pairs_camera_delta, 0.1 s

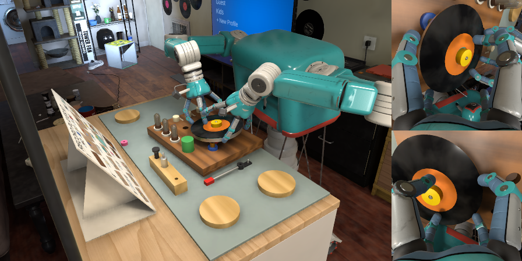R 33 -45 1057, 28 92 26, 7 -29 95, 84, tips 0 -49 123, 49 0 123, 0 49 123, -49 0 123. L 95 -34 988, -39 46 80, -92 -30 -27, 126, tips 0 73 123, 72 0 123, 0 -72 123, -72 0 123. Base. Camera 584, -6 -87 -49

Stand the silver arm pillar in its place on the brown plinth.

R: position x=-3 y=-1 z=+3 grip=+1 thumb thumb_x=+0 thumb_y=+0 thumb_z=+0 index index_x=+0 index_y=+0 index_z=+0 middle middle_x=+0 middle_y=-1 middle_z=+0 ring ring_x=+0 ring_y=+0 ring_z=+0 | L: position x=+5 y=+1 z=-4 thumb thumb_x=+0 thumb_y=-1 thumb_z=+1 index index_x=+0 index_y=+0 index_z=+0 middle middle_x=+0 middle_y=+0 middle_z=+0 ring ring_x=-1 ring_y=+0 ring_z=+1
